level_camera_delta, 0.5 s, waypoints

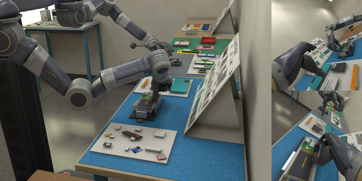R 65 493 1045, -12 99 11, 30 -7 95, 17, tips 18 24 107, 17 68 108, 6 45 64, -10 41 58, -21 39 53. L 107 411 1251, 22 64 -74, -19 77 61, 96, tips 15 12 123, 21 -106 124, 4 -106 125, -13 -107 122, -28 -104 102. Base. Camera 528, -2 40 91, 100 4 0

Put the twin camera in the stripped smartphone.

R500501499494499498485t500503498i501495498m500500500r500500500l501500500 B500500500
